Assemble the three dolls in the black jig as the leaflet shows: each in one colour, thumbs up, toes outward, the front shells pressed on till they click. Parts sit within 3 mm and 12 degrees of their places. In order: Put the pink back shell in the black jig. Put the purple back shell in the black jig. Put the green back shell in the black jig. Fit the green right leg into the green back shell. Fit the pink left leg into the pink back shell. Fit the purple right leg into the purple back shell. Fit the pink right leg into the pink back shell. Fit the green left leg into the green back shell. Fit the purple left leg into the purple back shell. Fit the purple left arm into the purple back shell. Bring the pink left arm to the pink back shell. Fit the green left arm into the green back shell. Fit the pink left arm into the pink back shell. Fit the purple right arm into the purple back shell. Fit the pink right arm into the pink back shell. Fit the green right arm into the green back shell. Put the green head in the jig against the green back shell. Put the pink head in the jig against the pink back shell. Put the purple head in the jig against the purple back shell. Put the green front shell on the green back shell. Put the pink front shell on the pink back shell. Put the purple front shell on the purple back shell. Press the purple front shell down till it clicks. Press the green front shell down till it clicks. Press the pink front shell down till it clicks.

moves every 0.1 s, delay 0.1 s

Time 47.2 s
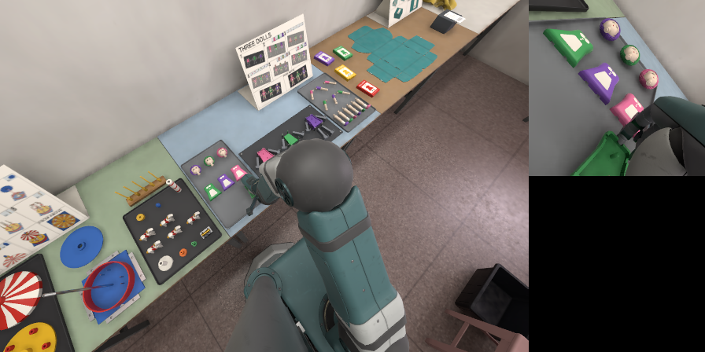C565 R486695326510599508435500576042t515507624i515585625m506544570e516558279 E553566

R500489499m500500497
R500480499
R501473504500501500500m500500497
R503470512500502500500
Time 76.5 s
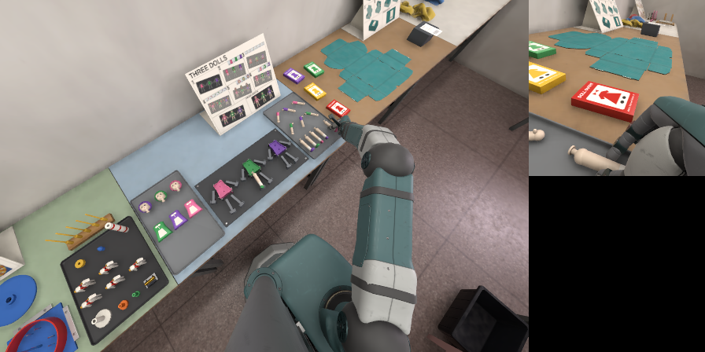C565 R585695411464585539575502566004t516532624i516559625m507544567e569596304 E553566

R500491500m500501498
R500480499
R498471496
R492467485500499500500
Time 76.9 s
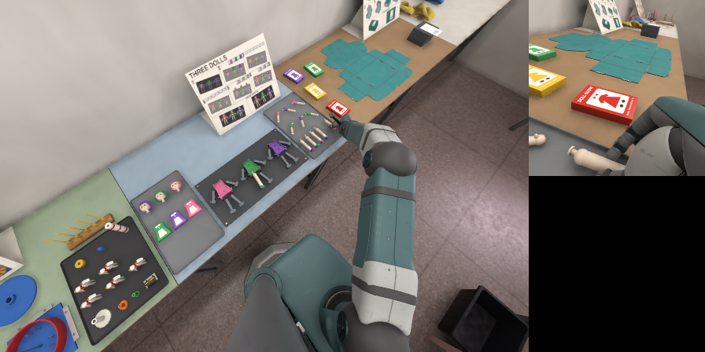C565 R585690411464585539575501566005t515532624i516559625m507545565e568589302 E553566

R486470473
R480475461499498500500
R476479453499498500500
R474482449499497500500
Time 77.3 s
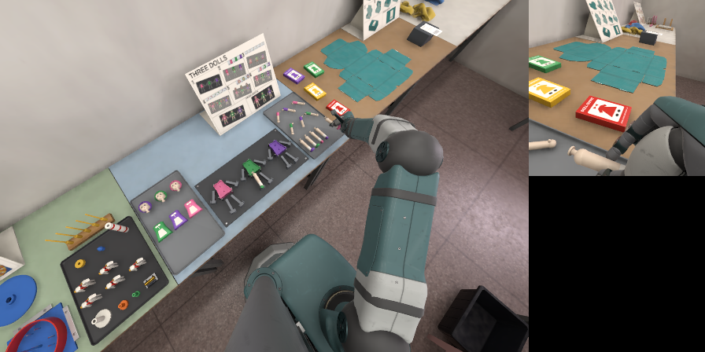C565 R579679399463585538574501567005t515532624i516559625m507545565e565571295 E553566

R475484450
R480488460499498500500
R486491472
R492495486
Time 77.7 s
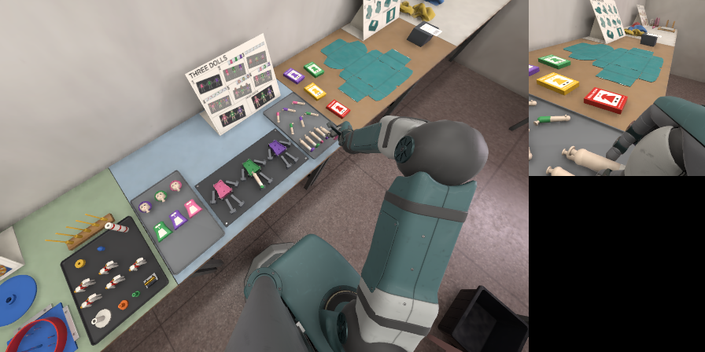C565 R571673381463585537572501569005t515532624i516559625m507545565e562558287 E553566

hold
R498501499500500500500t501506499
R499501500
hold
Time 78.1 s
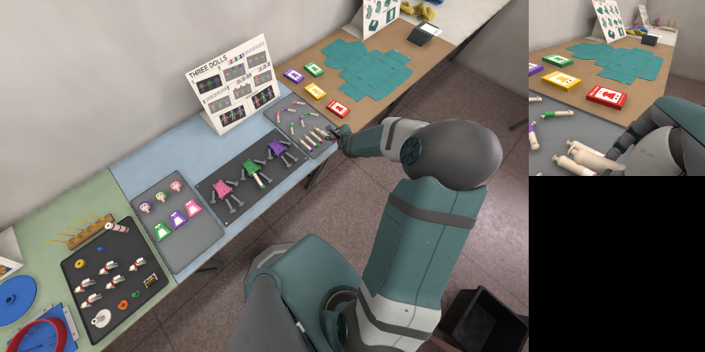C565 R569672378462585537572502570005t515532624i516559625m507545565e562557286 E553566

hold
B496500500
B487500501
B477500501
